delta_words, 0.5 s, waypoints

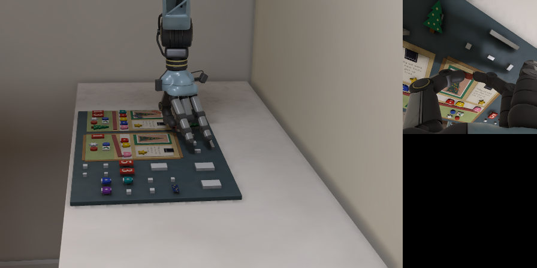R -52 644 1791, 2 100 -2, 53 -3 -85, 16, tips 0 -23 158, 30 118 163, 0 17 159, -30 122 160. Camera 1542, 1 34 94, 100 -3 0

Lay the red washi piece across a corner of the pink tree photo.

R left 37 down 9 away 22 ccw 16 close 1t500500499i500505496m500499499r500501499
